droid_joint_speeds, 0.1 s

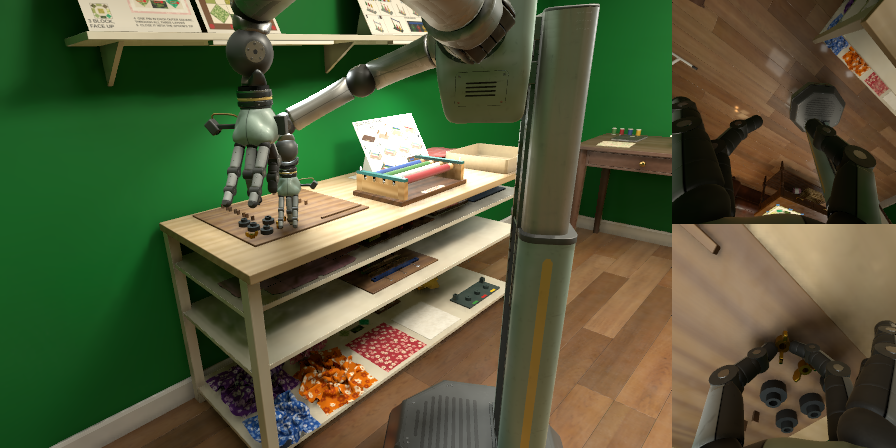R joints 73 23 -102 54 -64 0 18, 616 -218 29, -1 4 -100, -25 97 4, 12, tips 0 -16 145, 23 98 133, 0 13 146, -23 97 134. L joints 132 67 -132 122 -79 11 -129, 425 369 299, 0 0 -100, 0 -100 0, 50, tips 0 35 145, 23 -98 133, 0 -33 147, -23 -99 133. Torso joints 850. Base. Camera 92 1072 503, 26 -90 -34, -96 -26 -5

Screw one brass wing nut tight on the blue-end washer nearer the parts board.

[0.17, 0.21, 0.04, 0.33, -0.17, 0.03, -0.12, 1.00, 0.000, 0.010, -0.003, 0.000, -0.020, 0.016, 0.000, 0.000, 0.000, 0.000, -0.019, 0.016, 0.00, 0.00, 0.00, 0.00, 0.00, 0.00, 0.00, 0.60, 0.000, 0.000, 0.000, 0.000, 0.000, 0.000, 0.000, 0.000, 0.000, 0.000, 0.000, 0.000, 0.000, 0.000, 0.000, 0.00]
